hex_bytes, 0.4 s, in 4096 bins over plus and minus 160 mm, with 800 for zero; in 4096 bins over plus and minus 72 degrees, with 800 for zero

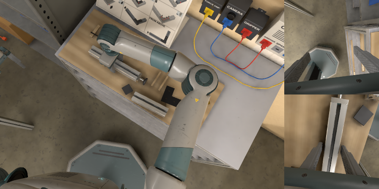R -102 983 379, 0 100 0, -52 0 -85, 54. L -480 827 257, 0 100 0, 56 0 83, 128. Base. Camera 1867, 1 97 24, 100 -1 0

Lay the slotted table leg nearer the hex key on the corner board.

7FD7FD802800800800C88800800800800800800000800800800
